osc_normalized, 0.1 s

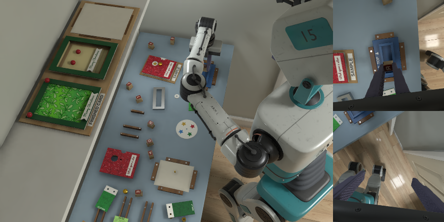R 294 -229 271, 0 0 -100, 0 -100 0, 128. L 544 -37 72, 0 0 -100, -80 -61 0, 21. Base. Camera -146 651 1313, 43 -29 -86, -63 -78 -6

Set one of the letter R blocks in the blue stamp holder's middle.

[0.000, 0.000, 0.000, 0.000, 0.000, 0.000, -1.00, 0.001, -0.005, -0.025, 0.000, 0.000, 0.000, 1.00, 0.000, 0.000, 0.000]
